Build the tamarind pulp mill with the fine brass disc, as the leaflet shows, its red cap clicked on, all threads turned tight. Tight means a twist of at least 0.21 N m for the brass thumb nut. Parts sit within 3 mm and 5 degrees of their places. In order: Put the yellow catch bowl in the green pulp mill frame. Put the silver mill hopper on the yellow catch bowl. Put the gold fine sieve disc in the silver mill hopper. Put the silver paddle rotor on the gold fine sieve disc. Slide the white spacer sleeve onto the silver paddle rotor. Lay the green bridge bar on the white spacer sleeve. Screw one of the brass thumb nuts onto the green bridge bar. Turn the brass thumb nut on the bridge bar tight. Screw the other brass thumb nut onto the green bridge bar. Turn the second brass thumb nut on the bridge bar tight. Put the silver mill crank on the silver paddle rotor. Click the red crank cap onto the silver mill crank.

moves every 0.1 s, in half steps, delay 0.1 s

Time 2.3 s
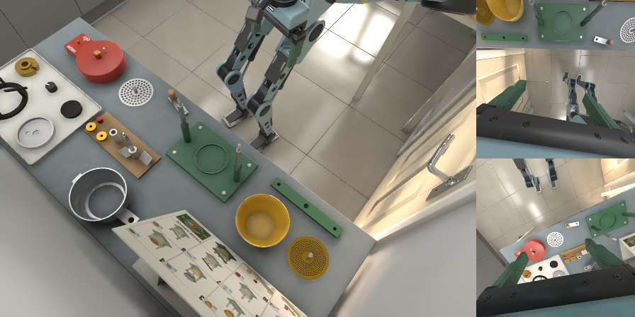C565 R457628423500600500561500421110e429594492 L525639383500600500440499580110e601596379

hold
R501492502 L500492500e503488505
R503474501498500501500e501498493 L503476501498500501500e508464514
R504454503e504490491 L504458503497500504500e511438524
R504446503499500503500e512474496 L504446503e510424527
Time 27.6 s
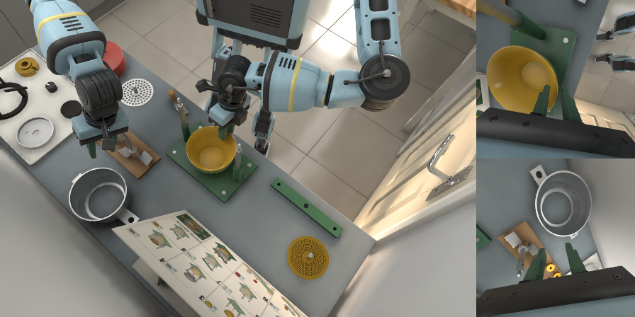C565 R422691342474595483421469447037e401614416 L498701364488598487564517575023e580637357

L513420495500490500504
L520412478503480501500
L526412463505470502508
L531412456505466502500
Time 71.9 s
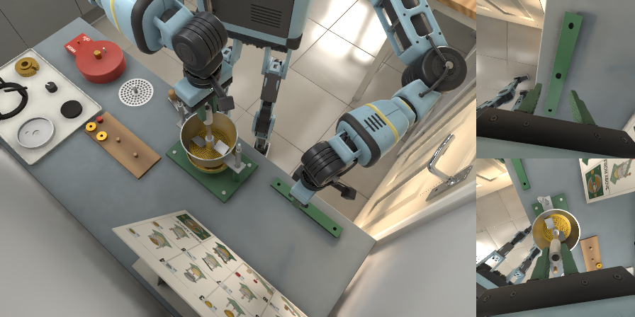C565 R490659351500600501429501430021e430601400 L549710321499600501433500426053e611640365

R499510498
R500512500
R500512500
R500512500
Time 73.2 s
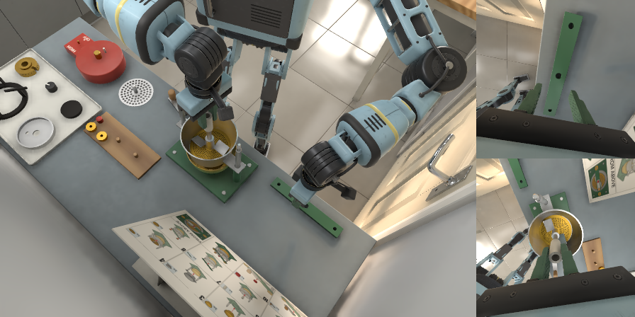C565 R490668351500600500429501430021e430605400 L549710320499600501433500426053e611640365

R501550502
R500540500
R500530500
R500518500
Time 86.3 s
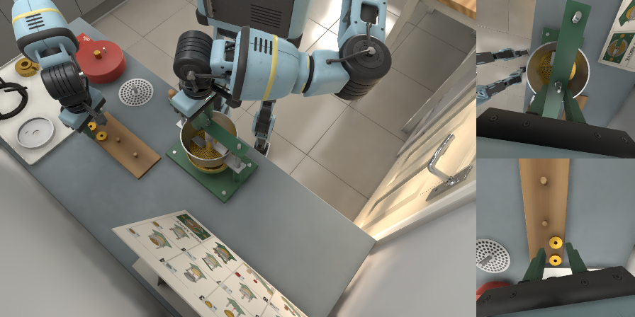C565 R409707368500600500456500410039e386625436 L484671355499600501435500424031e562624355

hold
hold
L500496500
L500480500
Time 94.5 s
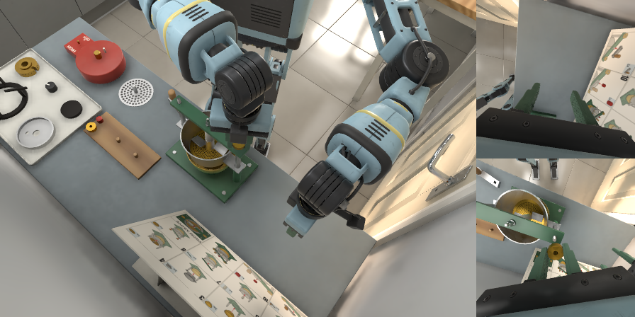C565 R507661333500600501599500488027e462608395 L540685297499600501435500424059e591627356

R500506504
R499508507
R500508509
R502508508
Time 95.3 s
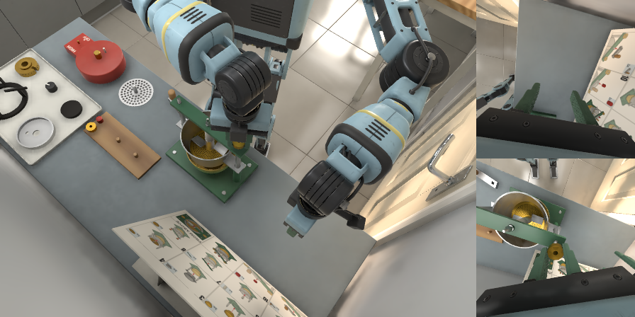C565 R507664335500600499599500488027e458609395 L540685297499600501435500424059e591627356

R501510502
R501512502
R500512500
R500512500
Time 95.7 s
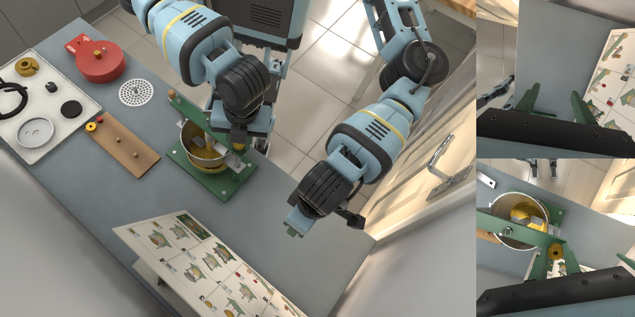C565 R508667336500600499599500488027e458610395 L540685297499600501435500424059e591627356

R500510500
R500506500
R500500500
hold
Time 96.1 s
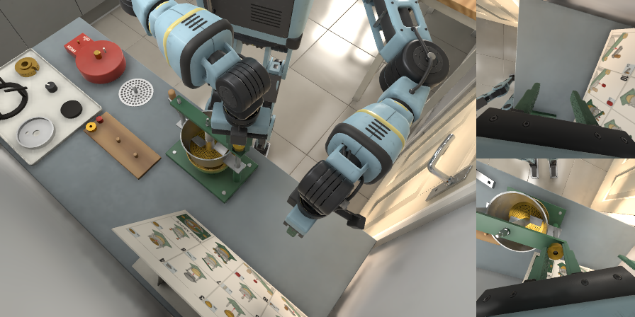C565 R508668336500600499599500488027e458611395 L540685297499600501435500424059e591627356

hold
hold
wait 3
R498502501500504500500
R498502501502524499500
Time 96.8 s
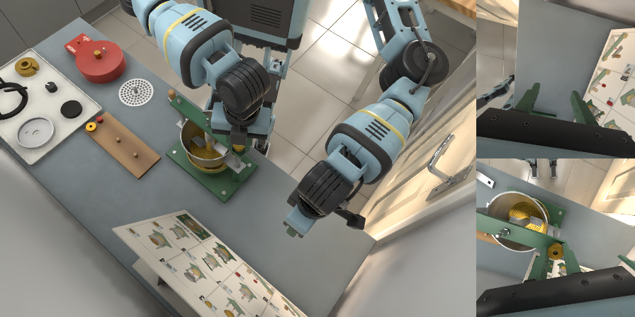C565 R508668336500600499599500488027e458611395 L540685297499600501435500424059e591627356

R500502500502548499500
R500502500500574500500
R500502500500592500500
R500502500499600498500
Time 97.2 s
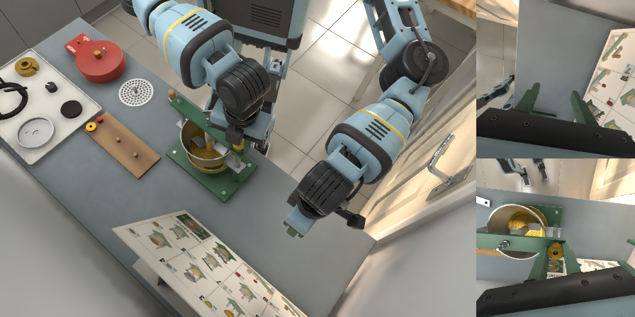C565 R508668336500600500589500455027e458611395 L540685297499600501435500424059e591627356

R500502500499602498500
R500502500499602498500
R500502500499602498500
R502500499499602498500
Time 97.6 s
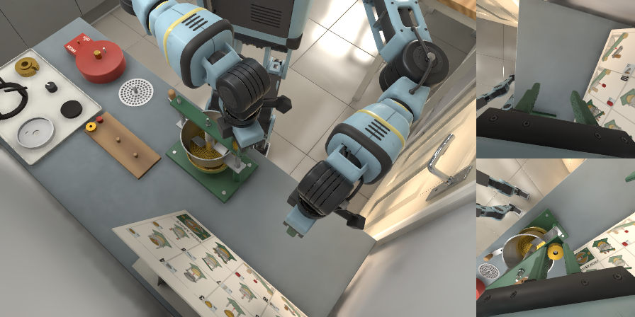C565 R507668336500600500533500406027e458611395 L540685297499600501435500424059e591627356

R501500497499602498500
R501500497499602498500
R501500497499604498500
R501500497499604498500
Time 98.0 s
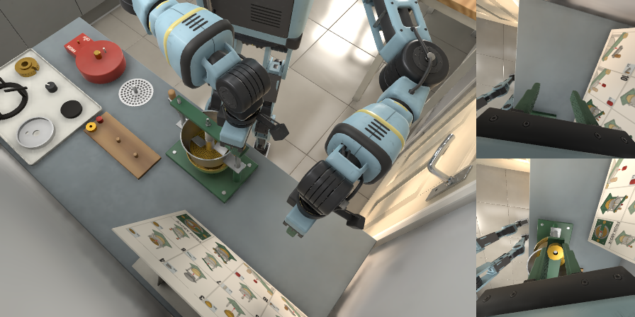C565 R507668336500600500458500409027e458610395 L540685298499600501435500424059e591627356

R501500497497602499500
R501500497497602499500
R500500496499602498500
R500500496499602498500
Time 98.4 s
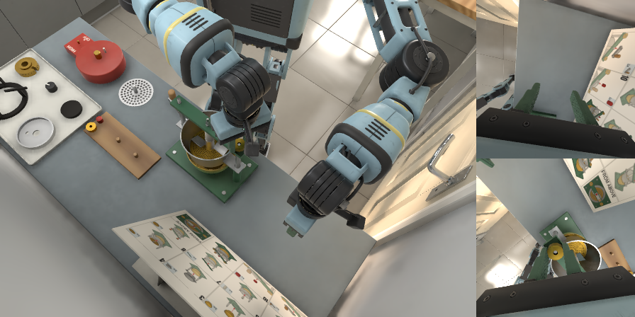C565 R508668336500600500406500466027e458610395 L540685297499600501435500424059e591627356

R500500496497602499500
R498500496497602499500
R498500496499604498500
R498500496500604500500
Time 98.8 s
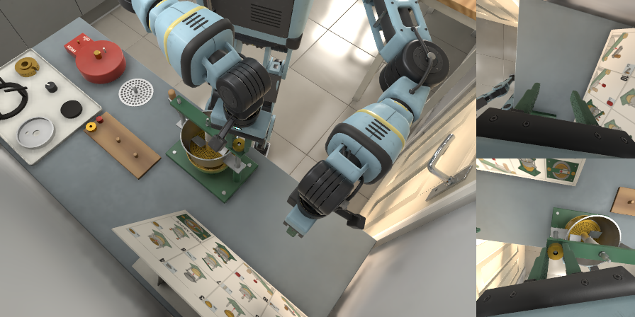C565 R508668336500600500409500541027e458609395 L540685297499600501435500424059e591627356

R498500496500602500500
R498500496499602498500
R498500496499602498500
R496500497499602498500
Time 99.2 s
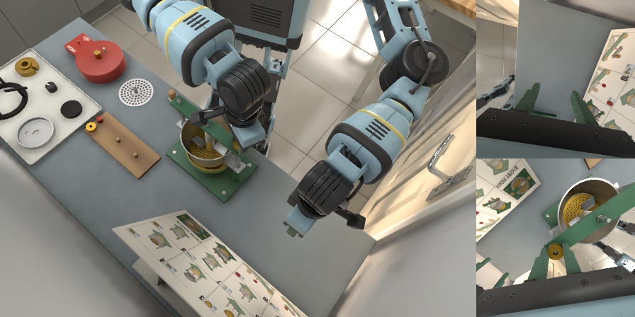C565 R508668336500600500465500593027e458609395 L540685297499600501435500424059e591627356

R496500497500600500500
R496500497500584500500
R496500497498562501500
R497500499498534501500
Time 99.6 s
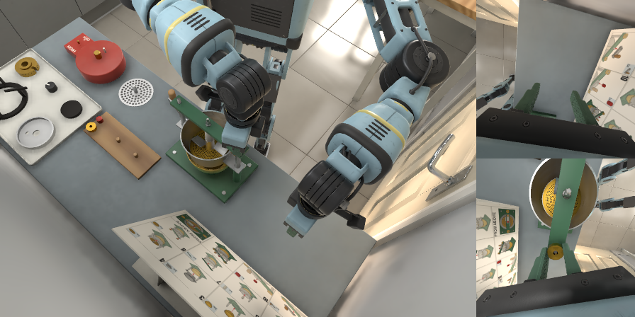C565 R508668336501600500535500594027e459608395 L540685297499600501435500424059e591627356

R497500499500512500500
hold
hold
R497500499498498501513
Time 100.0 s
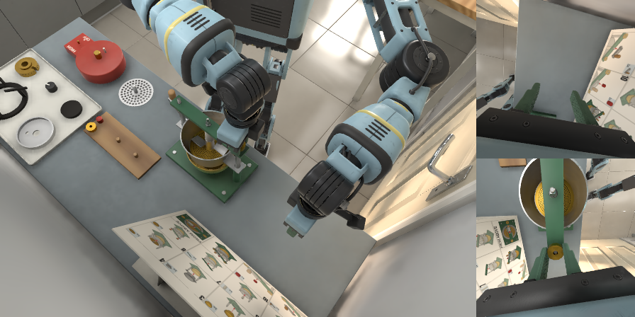C565 R508668336500600500549500587027e459608395 L540685297499600501435500424059e591627356

hold
R499498498500500500500
hold
R501500502500496500500
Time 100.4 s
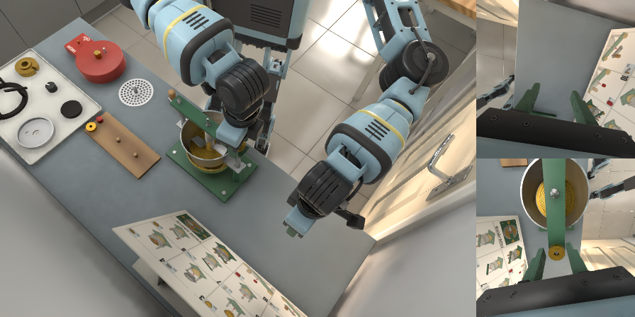C565 R507668335500600500549500587040e458608395 L540685297499600501435500424059e591627356

R501502502500476500500
R500500500500452500500
R500500500500426500500
R500500500500406500500
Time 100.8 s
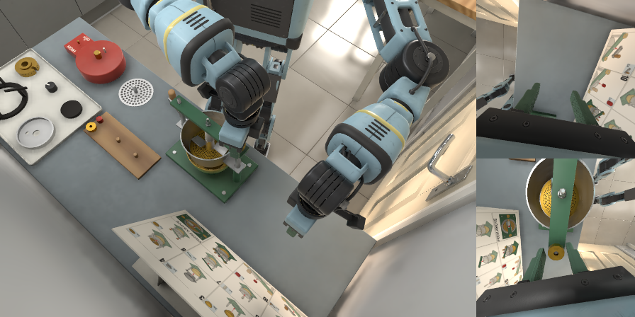C565 R508668336500600500532500595040e458608395 L540685297499600501435500424059e591627356

R500500500501400502500
R500500500501398502500
R500500500500398500500
R500502500500398500500
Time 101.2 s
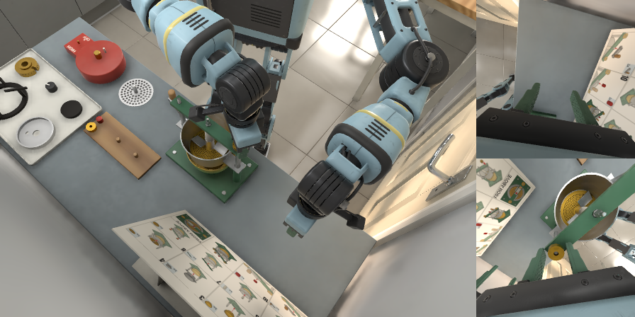C565 R508668336500600500459500591040e458609395 L540685297499600501435500424059e591627356

R500502500500398500500
R500500500500398500500
R500498500498398501500
R500500500498398501500
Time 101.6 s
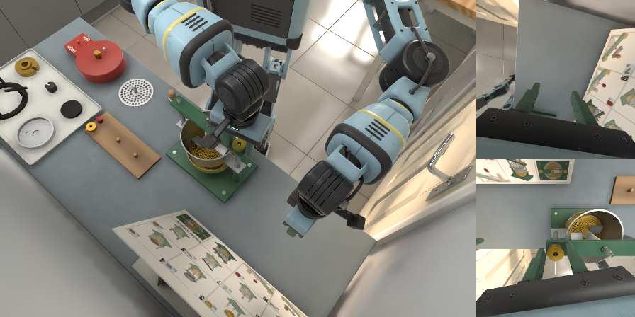C565 R507668336501600500407501537040e458610395 L540685297499600501435500424059e591627356

R500500500501398502500
R500500500501398502500
R502500499500398500500
R500500500500398500500
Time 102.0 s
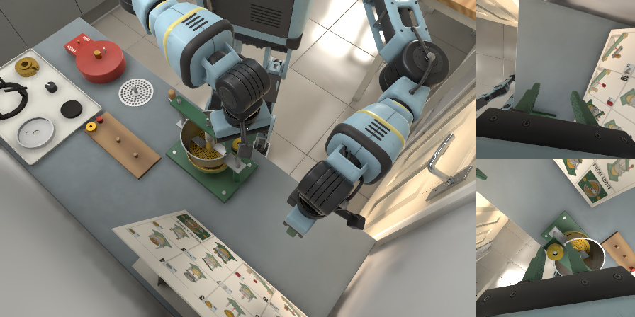C565 R508668336500600500408500461040e458610395 L540685297499600501435500424059e591627356

R500500500500398500500
R500500500500398500500
R500502500500398500500
R500502500501398502500
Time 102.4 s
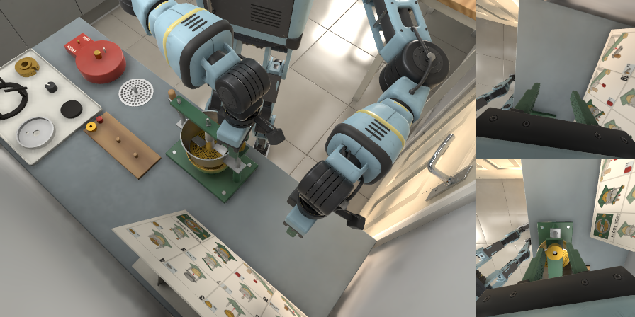C565 R508668336501600500462500407040e458611395 L540685297499600501435500424059e591627356

R500500500499398503500
R500498500500398500500
R498500501500398500500
R500500500500398500500
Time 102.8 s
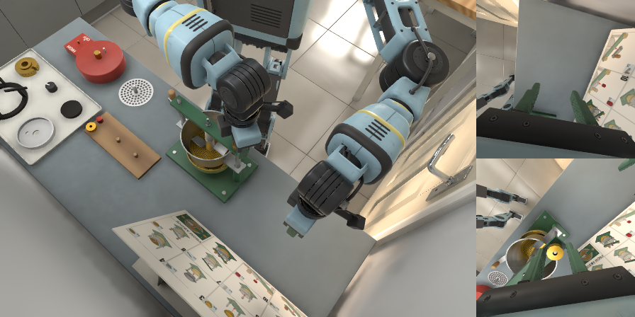C565 R508668336500600500538500408040e458611395 L540685297499600501435500424059e591627356

R500500500500398500500
R500500500501398502500
R500500500501398502500
R502500499500400500500
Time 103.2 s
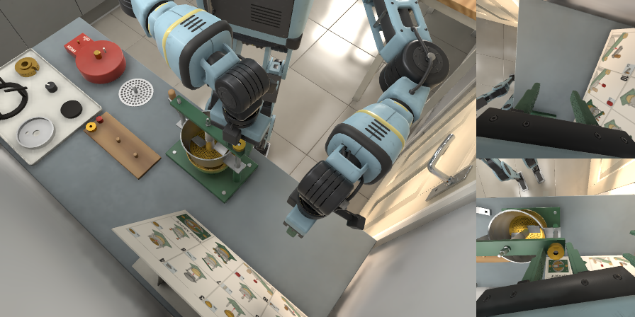C565 R507668336500600500592500461040e458612395 L540685297499600501435500424059e591627356

R500500500500416500500
R500500500500438500500
R500500500500466500500
R500502500
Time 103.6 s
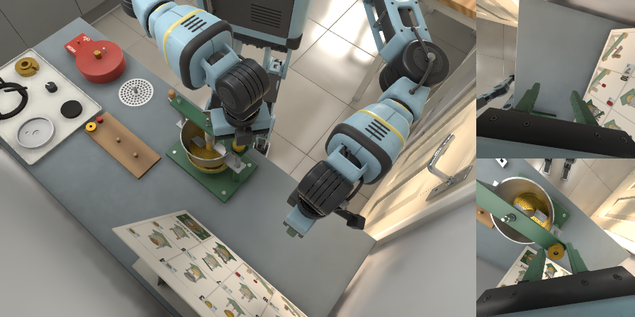C565 R508668336501600500597499523040e458612395 L540685297499600501435500424059e591627356

hold
R500502500500502500460
hold
hold
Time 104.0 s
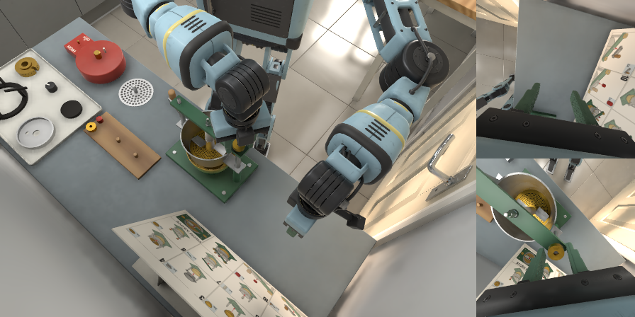C565 R508668336501600500596499527038e458612395 L540685297499600501435500424059e591627356

hold
R499500498500504500500
R499500498500524500500
R499500498498548501500
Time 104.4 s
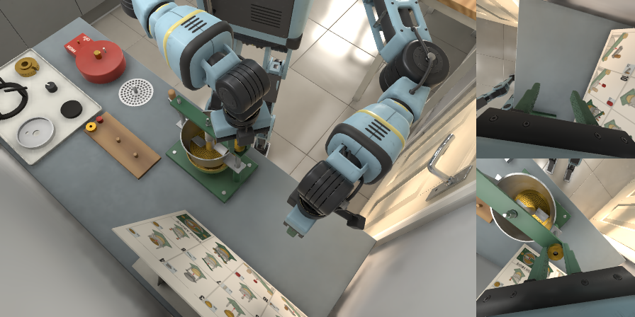C565 R508669336501600500597499526027e458612395 L540685297499600501435500424059e591627356

R499500498500574500500
R499500498500592500500
R499500498500600500500
R499500498500602500500
